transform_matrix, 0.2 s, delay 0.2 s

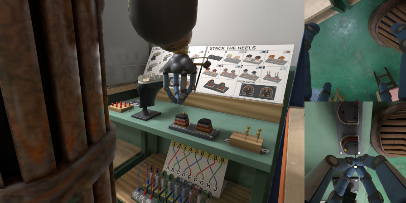R 418 -214 134, 0 0 -100, -42 91 0, 5, tips 0 -12 178, 13 0 178, 0 13 178, -12 0 179. L 348 353 277, 0 0 -100, 0 -100 0, 195, tips 0 110 179, 110 0 179, 0 -110 179, -110 0 179. Base. Camera -295 -320 321, 92 29 -27, 30 -96 0
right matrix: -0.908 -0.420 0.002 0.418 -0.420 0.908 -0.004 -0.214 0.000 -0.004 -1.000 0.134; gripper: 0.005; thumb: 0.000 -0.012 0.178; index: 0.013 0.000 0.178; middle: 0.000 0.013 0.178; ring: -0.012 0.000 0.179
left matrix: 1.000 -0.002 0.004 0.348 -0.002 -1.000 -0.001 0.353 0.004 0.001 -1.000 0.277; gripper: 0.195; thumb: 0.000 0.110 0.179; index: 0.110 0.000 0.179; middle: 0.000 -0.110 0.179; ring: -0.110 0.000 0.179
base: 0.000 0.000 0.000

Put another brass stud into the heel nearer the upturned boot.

right matrix: -0.908 -0.420 0.002 0.419 -0.420 0.908 -0.003 -0.214 -0.001 -0.003 -1.000 0.124; gripper: 0.000; thumb: 0.000 -0.005 0.174; index: 0.003 0.000 0.172; middle: 0.000 0.002 0.172; ring: -0.001 0.000 0.172
left matrix: 1.000 -0.002 0.005 0.348 -0.002 -1.000 -0.002 0.353 0.005 0.002 -1.000 0.277
